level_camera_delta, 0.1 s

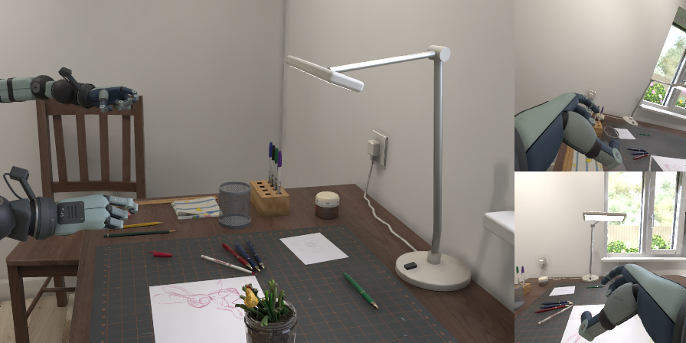R -230 365 869, 40 51 76, 90 -37 -23, 36, tips 13 6 96, 13 72 96, 5 37 63, -9 33 55. L -339 283 1404, 55 28 -79, -84 22 -50, 36, tips 13 -6 96, 13 -72 96, 5 -37 63, -9 -33 56. Camera 563, 0 31 95, 100 -1 0

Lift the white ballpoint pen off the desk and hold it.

R515514524487488500488t500510494i500490495m500500500r500500500 L514518475516521493488t500490494i500510495m500500500r500500500
